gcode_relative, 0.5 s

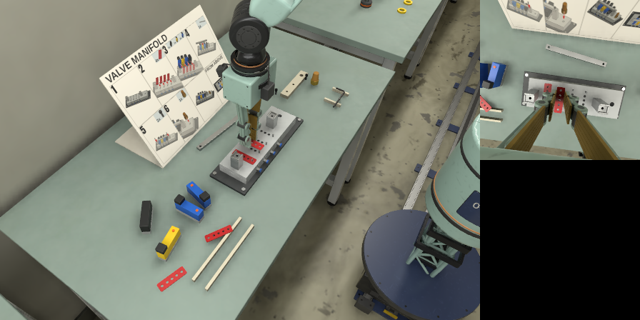R 372 -651 967, 0 1 -100, -100 -1 0, 21. Camera 969 -280 1733, -52 -35 -78, -56 83 0

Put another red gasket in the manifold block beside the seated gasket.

G91 G1 X-0.4 Y-1.0 Z-4.6 A0.0 B0.0 C0.0 S15.4
